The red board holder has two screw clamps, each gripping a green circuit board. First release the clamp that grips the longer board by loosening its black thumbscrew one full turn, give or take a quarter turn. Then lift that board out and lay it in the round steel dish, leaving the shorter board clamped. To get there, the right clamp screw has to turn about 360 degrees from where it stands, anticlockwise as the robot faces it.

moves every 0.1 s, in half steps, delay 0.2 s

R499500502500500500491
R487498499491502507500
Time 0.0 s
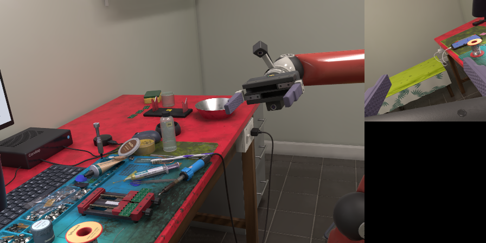C519 R528555416450507414416519551110e641559444

R465498493477504516485
R444498488462508522500
R427500485453512521481
R416504486451520508500
R404512486452526491483
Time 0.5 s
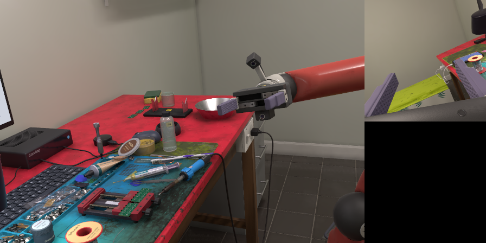C519 R519555414447485417416519550080e637557447

R409520489461530472500
R421528489473532459491
R442532492487532451500
R458536496497532450492
R472538500503532451500
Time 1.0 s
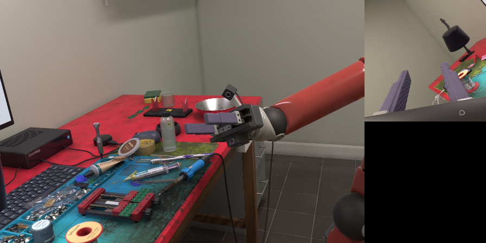C519 R497560409424474441437550559047e625552447

R481540501508532451493
R489538503509532452500
R496536507513532454500
R498536511516532456494e460496581
R499538509518534457500e449488544
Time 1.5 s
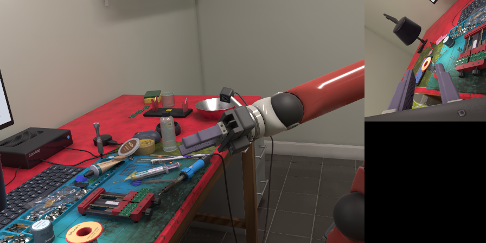C519 R491571409407514465482565574032e630554449

R502540504521532457494e447482504
R506538506524532459500e447480480
R505530507519526467500
R504514505510514483500
hold
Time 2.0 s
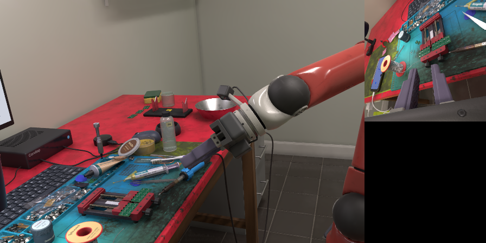C519 R492581410414551497526549583020e618551458

hold
hold
hold
hold
hold
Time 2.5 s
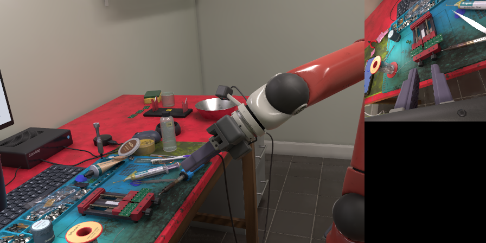C519 R492582410417555502532545583020e615550456

hold
R489514507495506509500
R477528512491512520500
R472536512488514525500
R473534510485516526500
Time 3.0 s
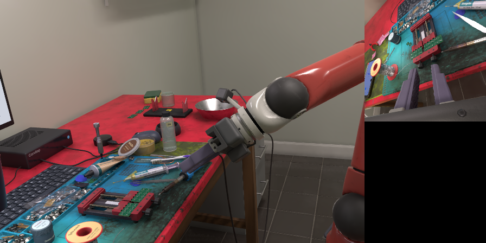C519 R490584411414551503532549581020e615550455

R473534510484516528500
R471536511485514526500
R468536507486510524500
R467532504486508520500
R471522502490504513500e450490503
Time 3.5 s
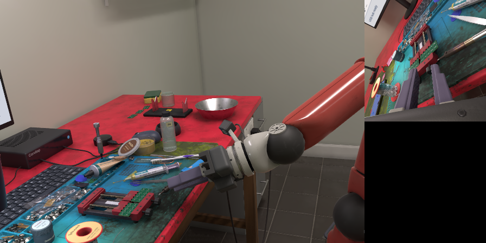C519 R483593414405531510529565570020e615549443

R478512501e457494514
R484506500e465496517
R487504499e471498513
Re482498508
R499502502
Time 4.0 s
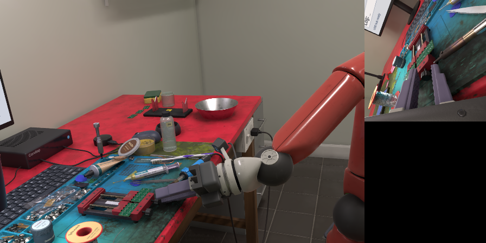C519 R476598414404524511525571566020e604547444

hold
hold
R502498501
R503498499500500500488
hold
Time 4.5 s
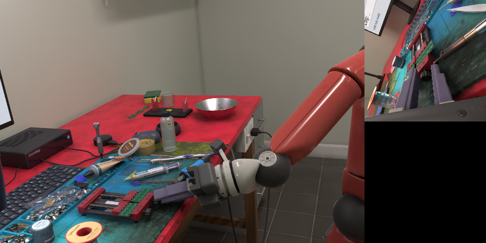C519 R476598413404524511525571566020e601546445

hold
hold
R502498501504500498500
R500498500524500491500
R501498498547500483500
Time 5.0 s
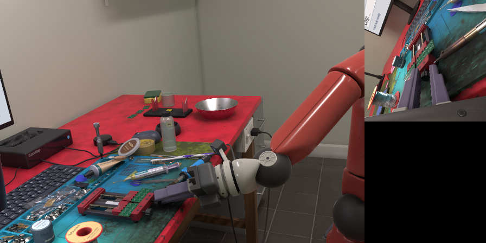C519 R476598413404524511525571566015e601546445

R499496497565500476500
R499496497577500471500
R499498497583498470500
R498498496585498469500
R498500496585498469500
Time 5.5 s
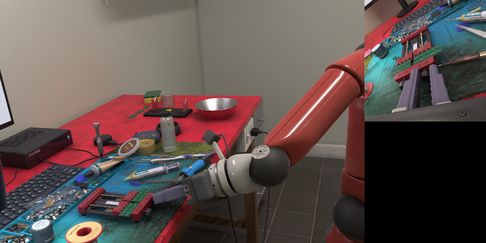C519 R476598413410533527535523591015e598546442

R498500496584500468500
R498500496578500469500
R498502496569500473500
R497500498551498481500
R498500499530498488510
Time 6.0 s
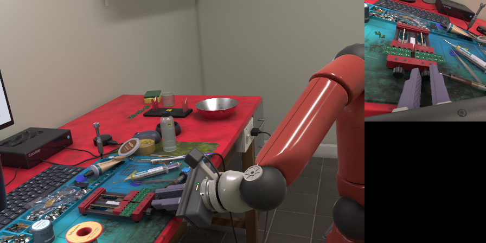C519 R475598412419529551531446579015e585546435

R497500501515498495505
R499498502500498500500
R499500502476500509500
R502496504452500518500
R503496506434500526500
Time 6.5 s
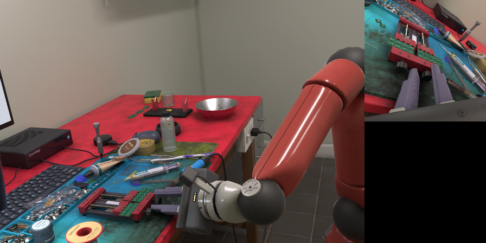C519 R475598411421525555525431568020e580547432

R503496506422500531500
R502496504416500532500
R504496505415500534500
R503498506416500532500
R503500506416498532500
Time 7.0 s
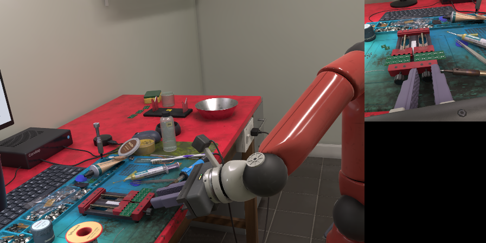C519 R475598412413534536536494593020e591546438

R502502504420498530500e531502523
R502502504429500526500
R502500501448500518500
R502500504467500513488
R501500503484500507500
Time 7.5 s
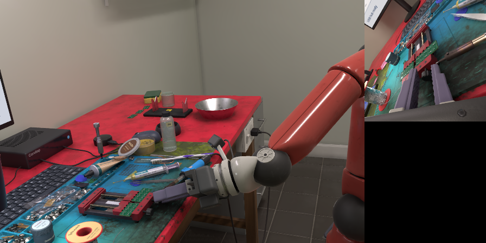C519 R476598413405527513528562573020e601546444

hold
hold
hold
hold
R500498500522500490500
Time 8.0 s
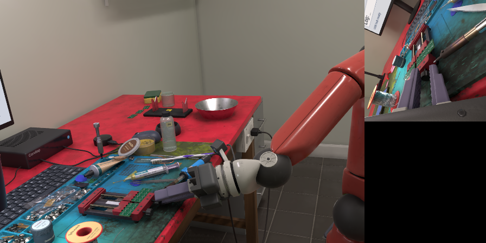C519 R476598413403524510525571566015e602546445

R500496500548500482500
R498496499568500475500
R498496496579500472500
R498496496583500470500
R498498496584498468500
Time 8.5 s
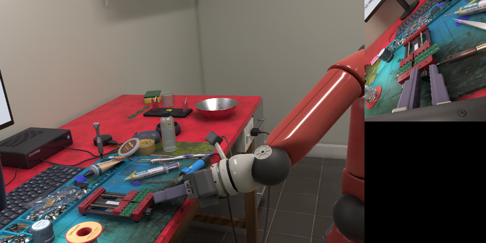C519 R476598413408532521533538586015e600546443

R498498496585498469500
R498498496585498469500
R498500496580498470500
R498500496569498473500
R499500497551498481500
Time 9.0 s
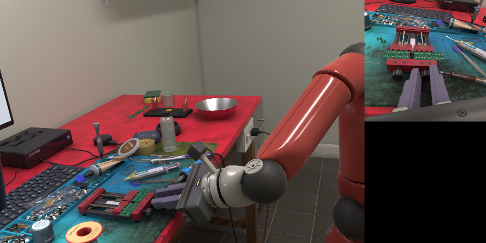C519 R475598412418532547533459585015e587546437

R499500497532498489510
R500498500516498496505
R500500500500498500500
R501498503476500509500
R502496504452500518500
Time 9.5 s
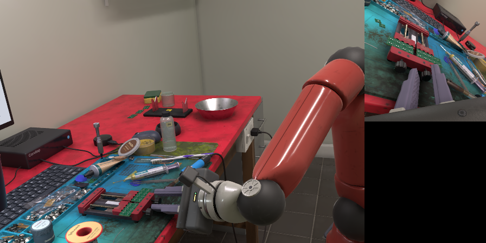C519 R475598411421524556525429566020e580547432

R502496504434500526500
R502496504422500531500
R503496506416500532500
R503498506415500531500
R504500505415498531500
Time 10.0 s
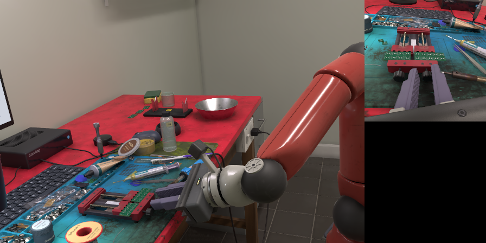C519 R475598412415533541535477591020e588546437

R503500506416500532500
R504500505422500531500
R502500504429500526500e519502518
R501502503447500520500
R501500503467500513488
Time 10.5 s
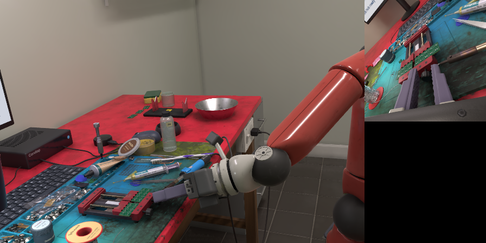C519 R476598413406529516530553579020e600546442

R502500501485500505500
R502498501495500501500
hold
R502498501503500499500
R502496501524500491500
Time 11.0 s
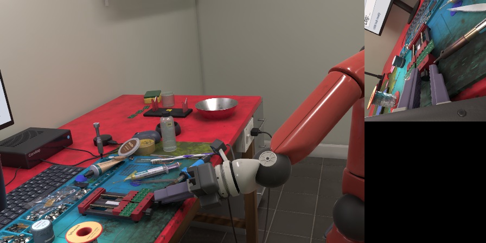C519 R476598413404524510525571566015e602546444

R500496500547500483500
R499496497567500477500
R499496497579500472500
R498496496584500468500
R498496496584500468500
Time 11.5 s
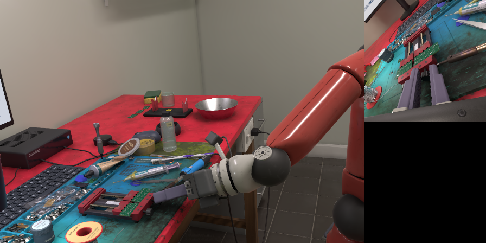C519 R476598413408532521533538586015e600546443

R498498496585498469500
R499498497585498469500
R499500497579498472500
R499500497569498473500
R499500497551498481500
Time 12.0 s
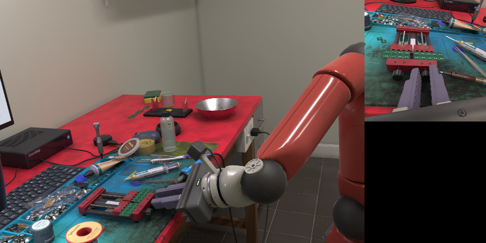C519 R475598412418532547533459585014e587546437

R498500499532500489510
R498498499515498495505
hold
R501498503500500500500
R501500503496500502500
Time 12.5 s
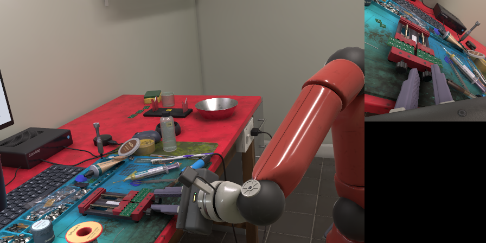C519 R475598411421525556525429566020e580547432

R502498501476500509500
R502496504452500518500
R504496505434500526500
R504496505422500531500
R504496505416500532500
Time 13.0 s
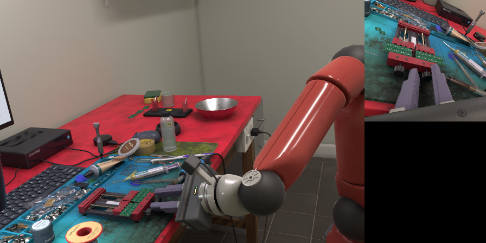C519 R475598412418529550530449580020e583547434

R503498506416500532500
R503500506416500532500
R503500506416500532500
R502500504420500530500
R502502504429500526500
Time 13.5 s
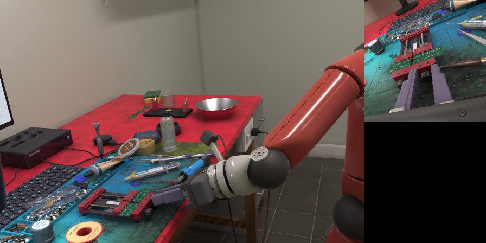C519 R475598413409533525534526590020e596546441

R502502504448500518500
R502500504467500513489e503502511
R501498503484500507500
R500498500
hold
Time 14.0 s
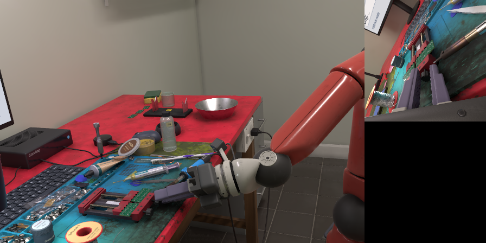C519 R476598413404524511525570567015e602546444

R500498500504500498494
R500498500524500491500
R498496499545500482500
R498496499565500476500
R498496499577500471500
